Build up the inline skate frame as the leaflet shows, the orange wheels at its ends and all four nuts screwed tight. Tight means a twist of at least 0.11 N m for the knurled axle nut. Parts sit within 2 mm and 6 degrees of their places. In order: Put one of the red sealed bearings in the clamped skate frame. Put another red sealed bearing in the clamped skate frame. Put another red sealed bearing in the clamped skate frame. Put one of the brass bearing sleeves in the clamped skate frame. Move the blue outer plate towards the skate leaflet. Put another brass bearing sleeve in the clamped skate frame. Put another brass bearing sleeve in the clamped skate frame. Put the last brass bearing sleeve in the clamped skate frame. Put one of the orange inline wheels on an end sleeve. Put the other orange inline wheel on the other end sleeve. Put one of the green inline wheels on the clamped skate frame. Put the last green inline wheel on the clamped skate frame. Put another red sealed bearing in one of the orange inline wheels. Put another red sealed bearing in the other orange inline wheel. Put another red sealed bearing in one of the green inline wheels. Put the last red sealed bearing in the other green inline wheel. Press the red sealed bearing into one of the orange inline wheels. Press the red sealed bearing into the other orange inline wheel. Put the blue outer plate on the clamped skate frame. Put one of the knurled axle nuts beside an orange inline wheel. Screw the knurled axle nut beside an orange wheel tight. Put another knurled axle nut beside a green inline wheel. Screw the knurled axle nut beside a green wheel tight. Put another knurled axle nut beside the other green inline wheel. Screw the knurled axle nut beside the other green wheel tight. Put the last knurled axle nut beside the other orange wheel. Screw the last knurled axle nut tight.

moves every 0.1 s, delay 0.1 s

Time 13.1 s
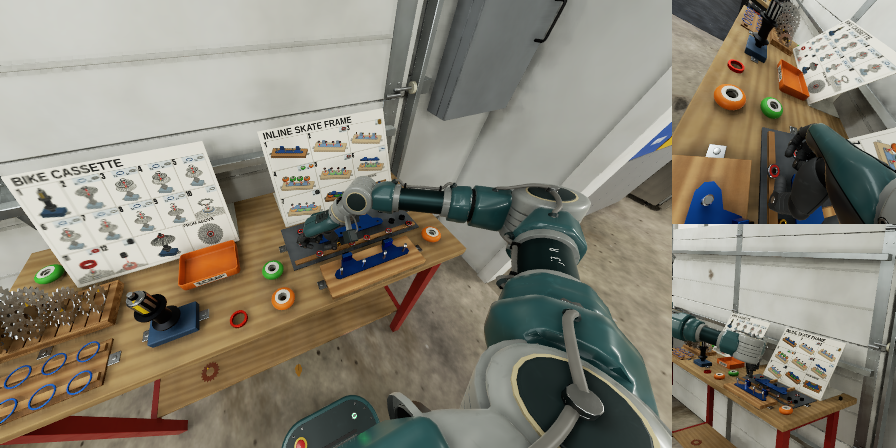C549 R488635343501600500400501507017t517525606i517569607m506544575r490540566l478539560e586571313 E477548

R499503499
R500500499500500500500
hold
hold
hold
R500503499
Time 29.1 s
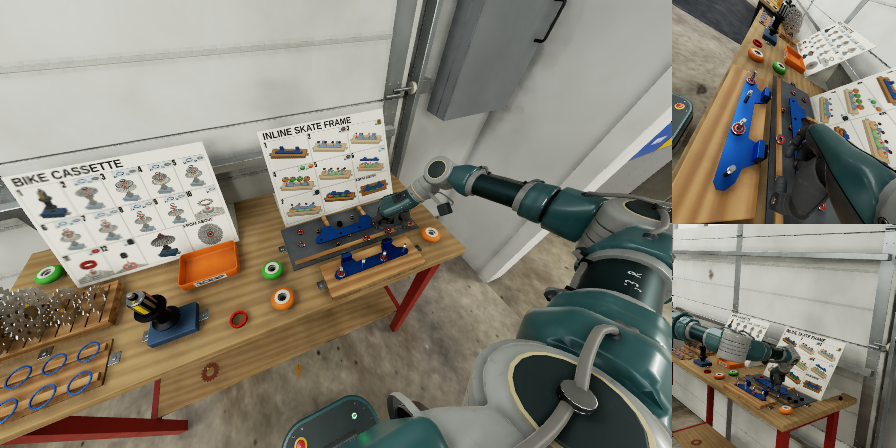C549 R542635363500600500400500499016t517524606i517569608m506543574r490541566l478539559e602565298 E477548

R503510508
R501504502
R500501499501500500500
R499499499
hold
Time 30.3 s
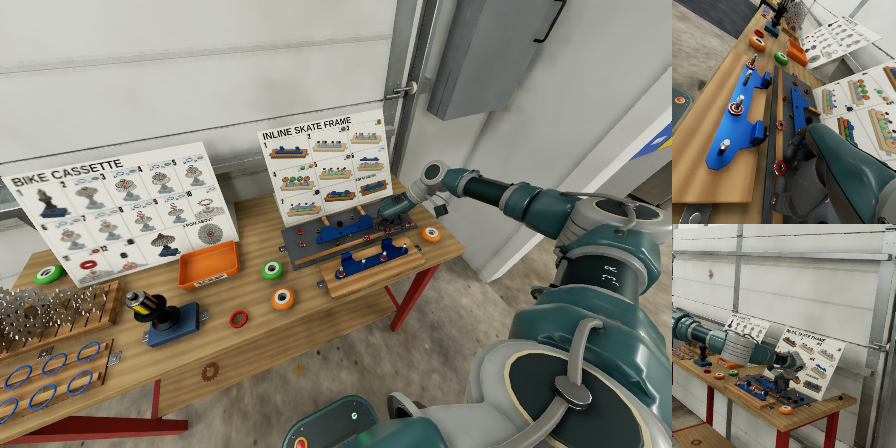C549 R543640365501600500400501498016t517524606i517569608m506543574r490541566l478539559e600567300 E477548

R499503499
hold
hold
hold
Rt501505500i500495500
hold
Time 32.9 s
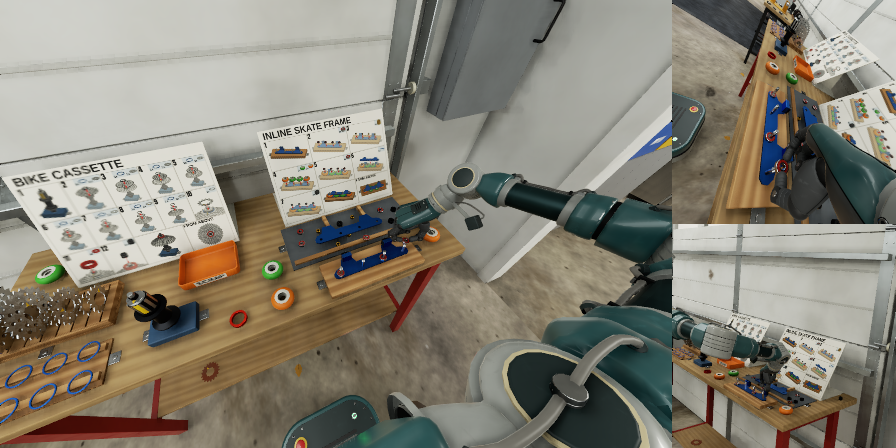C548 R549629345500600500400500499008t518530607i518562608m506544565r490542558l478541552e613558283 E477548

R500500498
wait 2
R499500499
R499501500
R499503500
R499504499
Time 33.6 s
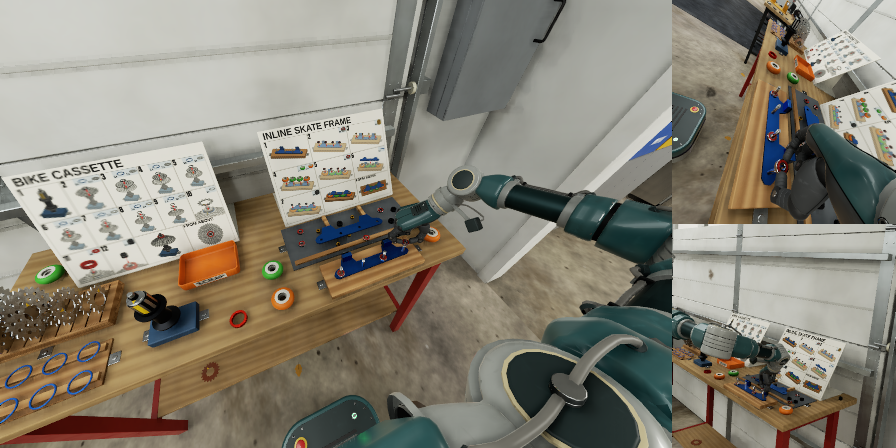C548 R549630345500600500400500499008t518530607i518562608m506544565r490542558l478541552e612558283 E477548

R499505498
R499507498
R498510499
R498512499
R499512499
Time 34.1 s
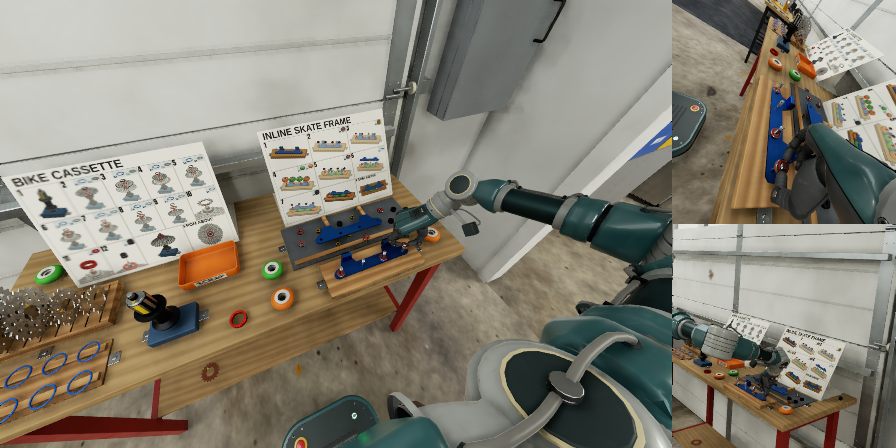C548 R549634345501600500400501499008t518530607i518562608m506544565r490542558l478541552e612559283 E477548

R499512499
R499509499
R499505499
R499502499501500499500
R498502499
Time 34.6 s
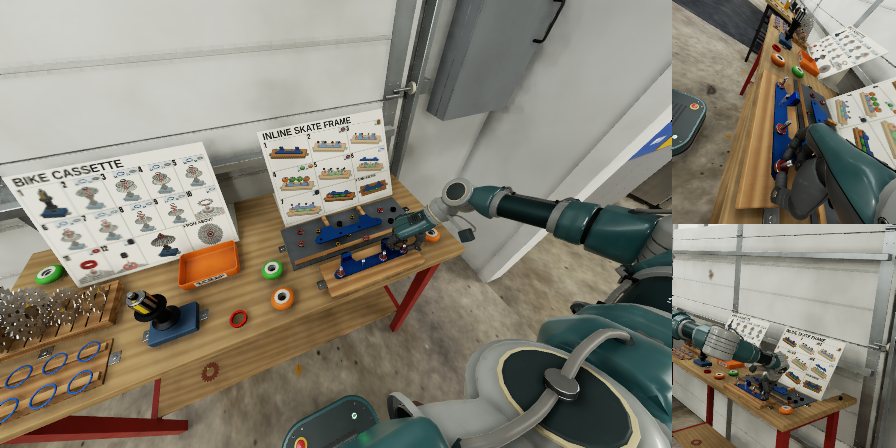C548 R549638346500600500400500499008t518530607i518562608m506544564r490542558l478541552e611560285 E477548

hold
hold
Ri500497499
Rt500501500i500499500
Rt500499500i500501500
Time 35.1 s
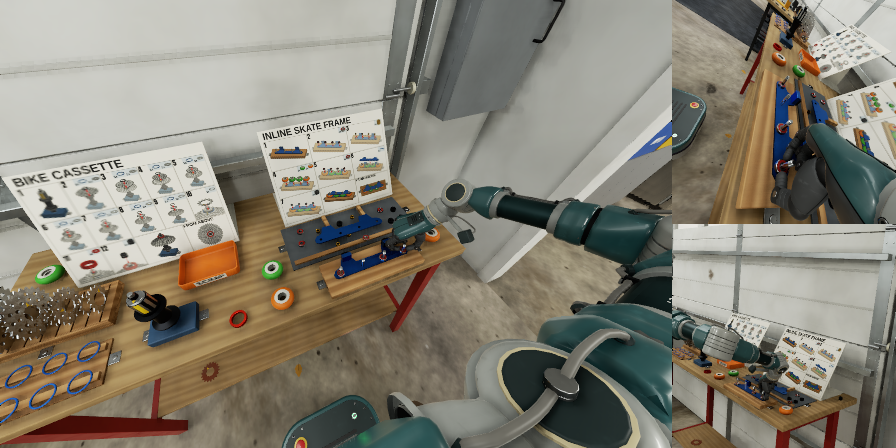C548 R549639345501600501400501499008t518530607i518562608m506544564r490542558l478541552e611560285 E477548

Rt500498500
Rt500497500i500502499
R499500500t500497501i500503500
Rt499495500i499506500m500500502r500500501l500499501
Rt499497500m500500503r500498503l501498503
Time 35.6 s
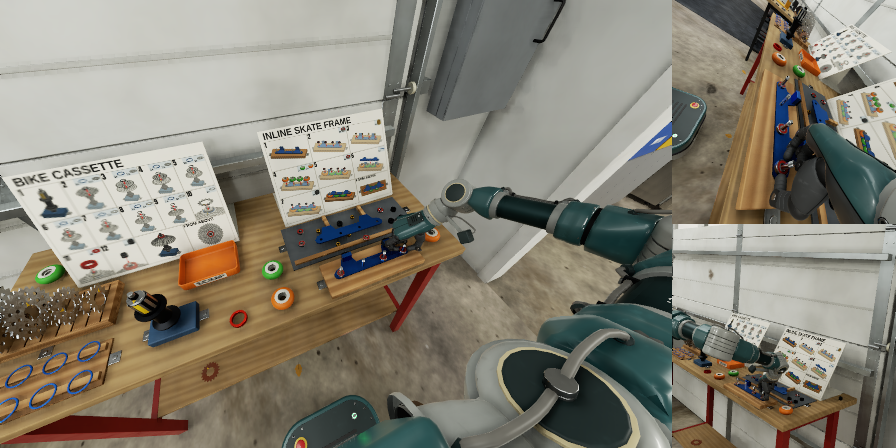C548 R549639345501600501400501499014t517526607i518566608m506544564r490542558l478541552e611560285 E477548

Rm500500509r500497504l501497503
Rm500500509r500499505l500499505
Rm500501508r500500504l500500504
R498495501m500501507r500501503
R498489501m500502507r500500502l501500502
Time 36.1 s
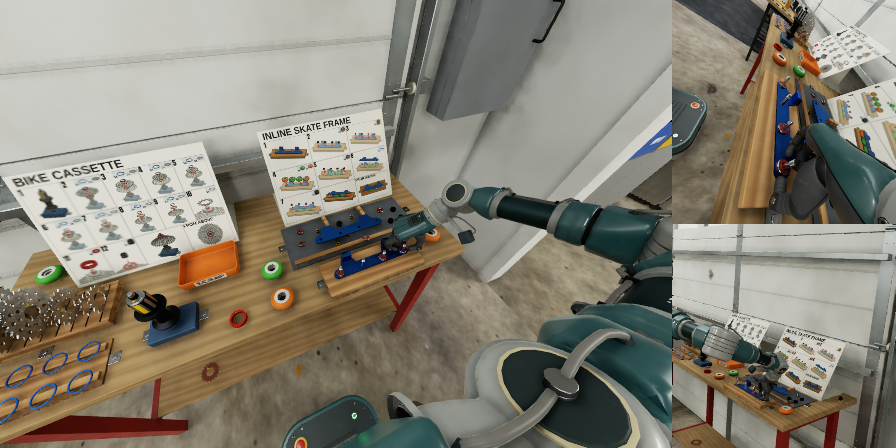C548 R549638345501600501400501499016t517524607i517569608m506542574r490540564l478539558e611560285 E477548

R498481501m500503506r500500502
R498475500m500502501l500500501
R495476501500499500500m500500497
R490482503500498500500m500500497
R480491509500496500500m500499497
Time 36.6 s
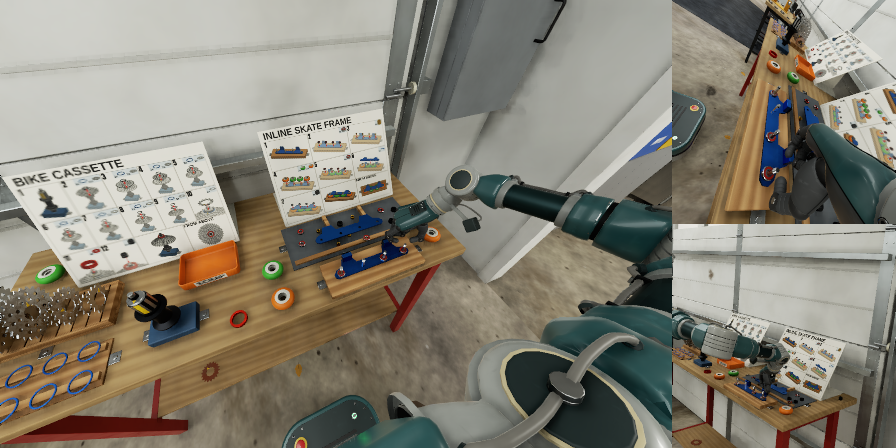C548 R548629346501600501400501498017t517524607i517569608m506544576r490540566l479539559e612558283 E477548

R470499514500494500500
R462508518500493500500e477513537
R458513521500492500500
R463517518500493500500
R471521512500494500500
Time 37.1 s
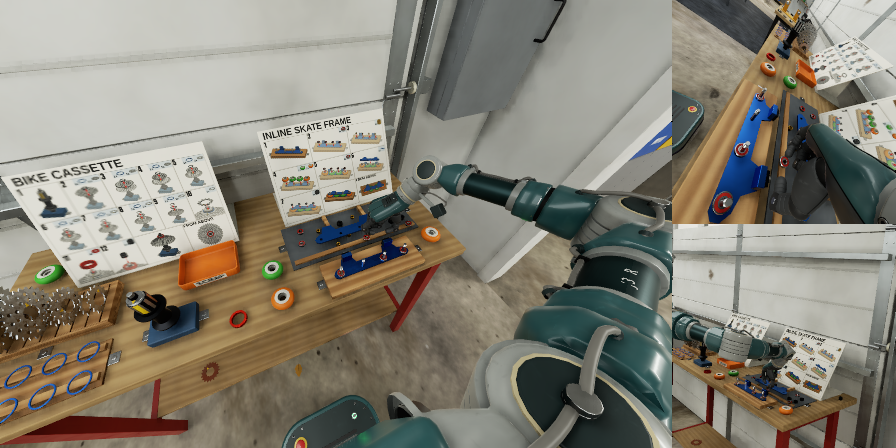C549 R529633356501600500401501485017t517524607i517569608m506544574r490540566l479539560e600565301 E477548

R482517507
R491510503501498500500
R497504500
hold
R499499499
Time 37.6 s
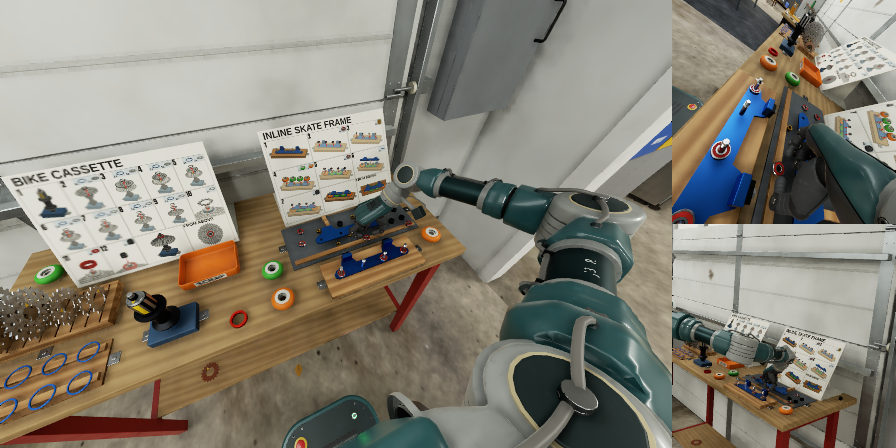C549 R524638358501600501402501481017t517524607i517569608m506544574r490540566l479539560e596568305 E477548

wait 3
R499502499
R499505499
R499507499
R500506498
R500505498
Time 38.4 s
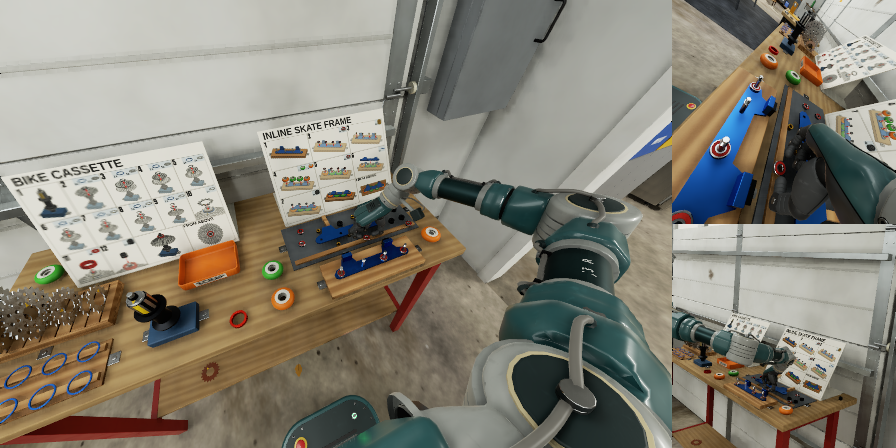C549 R524640359501600501402501482017t517524607i517569608m506544574r490540566l479539560e595569306 E477548

R500504498
hold
hold
hold
Rt501505500i500495500
hold
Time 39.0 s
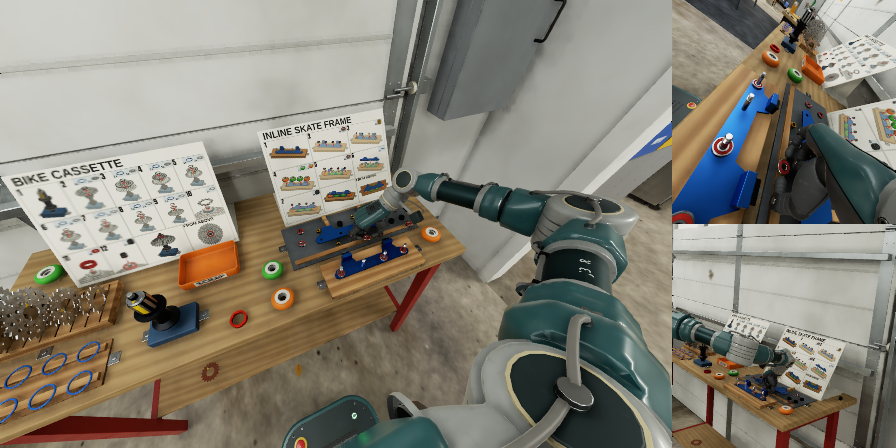C549 R524642358501600501402501481015t517525607i517568608m506544574r490540566l479539560e595570306 E477548

Ri501495500
Rt500502500i501495500
Ri501495500
Rt500498499i500499499
Rt500501498i500498498m500500499r500500499l500500499
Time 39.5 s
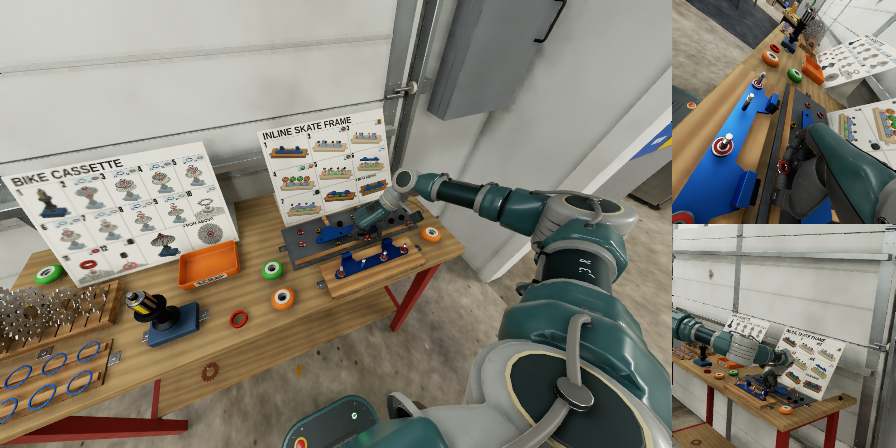C548 R524642358501600501402501482009t517528607i518562608m506543574r490540566l479539560e595570306 E477548

Rt500503498i500497498m500500497r500500497l501500497
Rt500504499
R499499499i501496499m500500497r500500497l501501497
R499497499m500500497r500500497
R499493499m500500497r500500497l500500498
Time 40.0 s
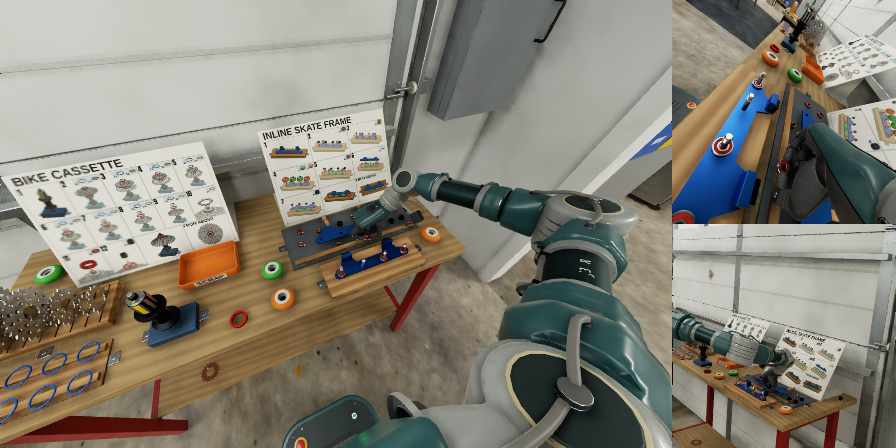C548 R524642358501600501402501482008t517530606i518562608m506544571r490540562l479539556e595570306 E477548

R499486496500499500500m500500497r500500497l500500498
R498477491500497500500
R496472482500494500500m500500497r500501498l500501498
R494471472500490500500
R492476464500487500500
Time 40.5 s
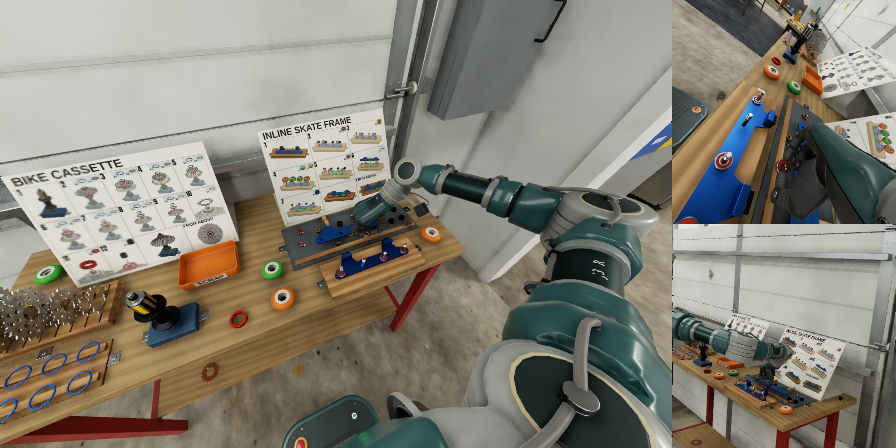C549 R523632353501600501403501475008t517530607i518562608m506544566r491540559l479540553e597567304 E477548

R491484458499484500500m500501499r499501499l500501499
R491494459499484500500
R493503465499487500500
R495507475500491500500
R497508485500495500500
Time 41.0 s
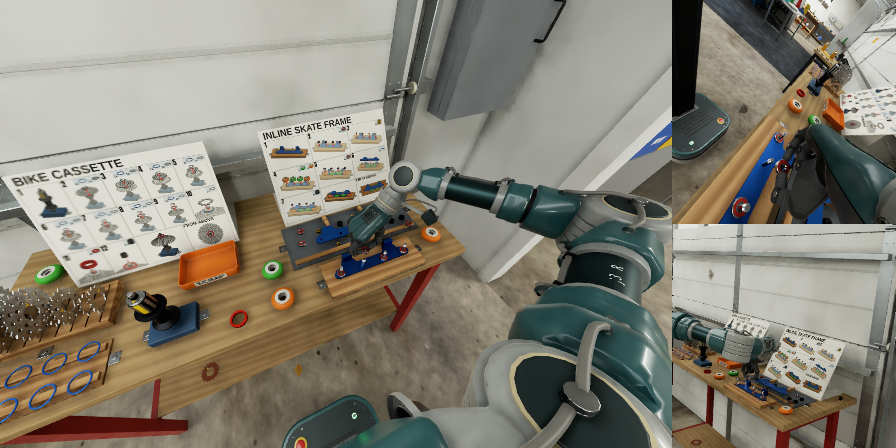C548 R519628334500600501413501451008t517530607i518562608m506544565r490541558l478541552e601565301 E477548

R498506492
R499502497499499500500
hold
R499499499500500500500
hold
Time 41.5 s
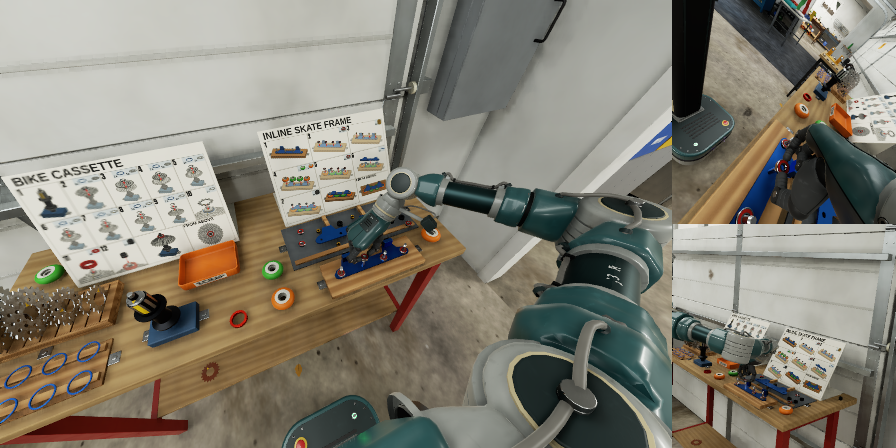C548 R519629332500600500414500449008t517530607i518562608m506544565r490541558l478541552e600566301 E477548

hold
R499500499
R499501498
R499503498
R499504498
R499505499
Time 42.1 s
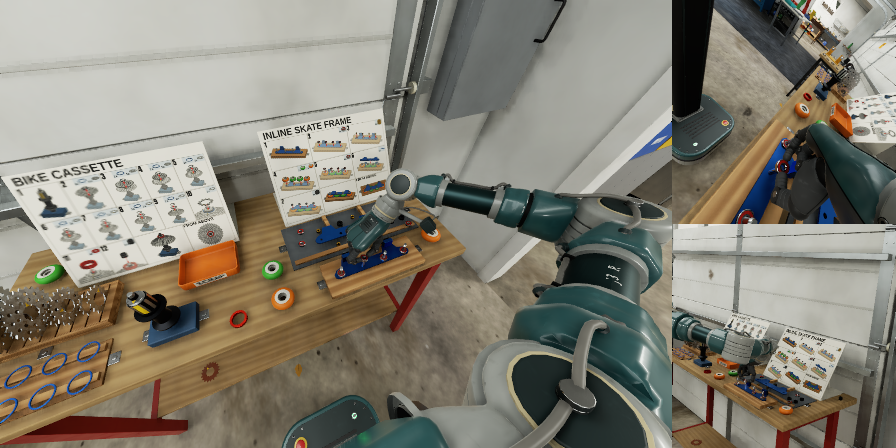C548 R519630332500600500414500449008t517530607i518562608m506544565r490541558l478541552e600566301 E477548

R499507499e500497501
R499510498e498500502
R499511498e499502501
R499513498
R499513499
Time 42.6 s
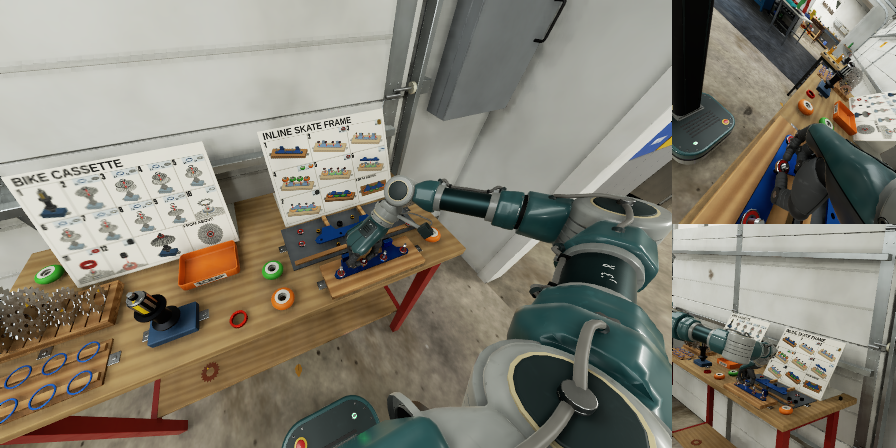C548 R519635332500600500414500449008t517530607i518562608m506544565r490541558l478541552e600566301 E477548

R499509499
R499506498
hold
hold
hold
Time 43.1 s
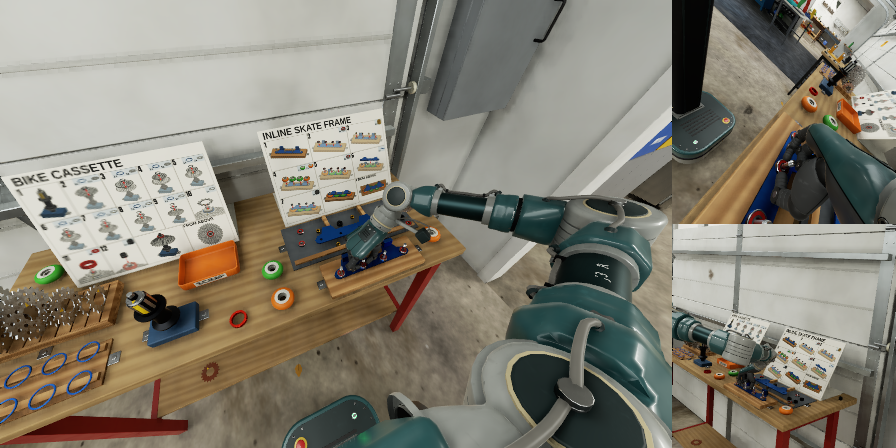C548 R518639332500600500414500449008t518530607i518562608m506544565r490541558l478541552e599568302 E477548

Rt500501499i500498499
Rt499500500i500499500
R499500499t500499500i500501500
Rt500498500i500502500
R499497499
R500492499
R500484499i500501500m500500501r500500501l500500501
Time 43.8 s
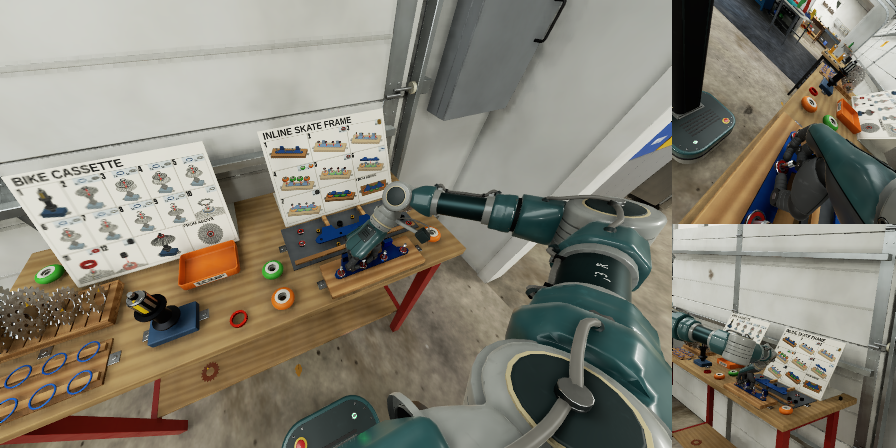C548 R518638332500600500414500449011t517528607i518563608m506545565r490541557l478541552e599568302 E477548

R500476498t500501500m500499505r500500503l500500503
R499475500501503500500m500500506r500500504l500499503
R499480502500508500500i499500500m500500506l501498505
R499488504500515500500m500500505r500500502
R499495508500523500500r500500502l501499503
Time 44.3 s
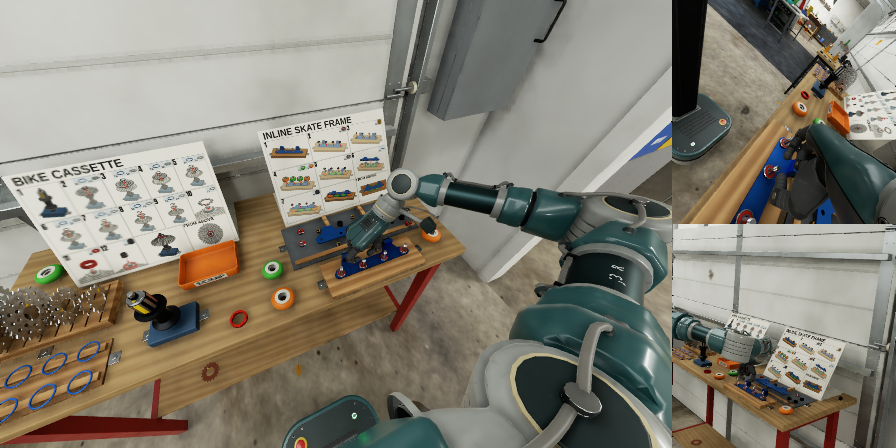C548 R518628333500600500410500456010t518529607i518564608m506544571r490541562l479540557e602564299 E477548

R499499511500529500500r500500502l500500502
R498499514500532500500r500500502
R498499518501533500500r500500502l500500501
R498500521501533500500
R498500524500533500500r500499501
